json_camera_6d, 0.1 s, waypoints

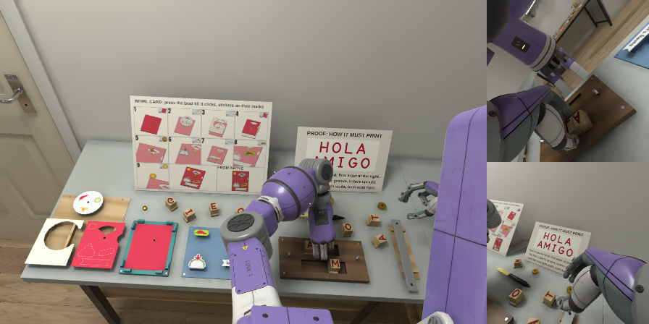R 458 124 946, -52 51 68, -9 -83 55, 36, tips 15 21 125, 24 72 125, 6 72 125, -10 41 66. L 210 233 951, 20 67 71, 1 -73 69, 37, tips 15 -21 124, 24 -73 125, 7 -72 125, -10 -40 66. Base. Camera 894, 5 -67 -74
{"right": {"position": [0.458, 0.124, 0.946], "rotation": [-0.848, -0.228, -0.479, -0.089, -0.829, 0.552], "gripper": 0.036, "thumb": [0.015, 0.021, 0.125], "index": [0.024, 0.072, 0.125], "middle": [0.006, 0.072, 0.125], "ring": [-0.010, 0.041, 0.066]}, "left": {"position": [0.210, 0.233, 0.951], "rotation": [-0.980, 0.132, 0.151, 0.008, -0.727, 0.687], "gripper": 0.037, "thumb": [0.015, -0.021, 0.124], "index": [0.024, -0.073, 0.125], "middle": [0.007, -0.072, 0.125], "ring": [-0.010, -0.040, 0.066]}, "base": [0.000, 0.000, 0.000]}

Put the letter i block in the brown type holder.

{"right": {"position": [0.458, 0.124, 0.946], "rotation": [-0.848, -0.219, -0.483, -0.100, -0.828, 0.552], "gripper": 0.036, "thumb": [0.015, 0.020, 0.125], "index": [0.024, 0.072, 0.125], "middle": [0.006, 0.072, 0.125], "ring": [-0.010, 0.041, 0.066]}, "left": {"position": [0.202, 0.206, 0.921], "rotation": [-0.978, 0.129, 0.162, 0.017, -0.731, 0.683], "gripper": 0.037, "thumb": [0.014, -0.021, 0.124], "index": [0.024, -0.074, 0.126], "middle": [0.007, -0.072, 0.125], "ring": [-0.010, -0.040, 0.066]}, "base": [0.000, 0.001, 0.000]}
